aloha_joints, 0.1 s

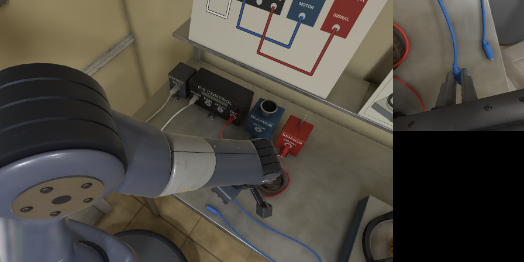R joints 48 35 95 14 56 -122, 364 -270 47, 10 20 -97, -91 42 0, 11. Torso joints 493. Base. Camera 126 -274 671, 51 17 -84, 31 -95 -1
[0.839, 0.612, 1.655, 0.252, 0.979, -2.123, 0.10, 0.493, 0.000, 0.000, 0.000]

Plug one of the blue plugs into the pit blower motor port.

[0.806, 0.613, 1.594, 0.282, 0.972, -1.787, 0.00, 0.493, 0.000, 0.000, 0.000]
